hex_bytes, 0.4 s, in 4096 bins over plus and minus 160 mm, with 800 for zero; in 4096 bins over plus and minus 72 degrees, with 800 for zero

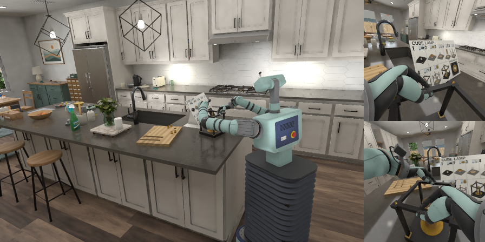R 285 592 1935, -54 64 -55, -71 0 71, 1, tips 13 30 104, 13 49 105, 6 38 53. L 176 592 2033, 54 64 54, 71 0 -71, 1, tips 13 -30 104, 14 -48 106, 6 -38 52. Base. Camera 786, -2 31 95, 100 6 0

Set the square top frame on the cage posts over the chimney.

7D0802831800800800FEF8008008008008008008008008007C6808834800800800FFF800800800800800800800800800800800800
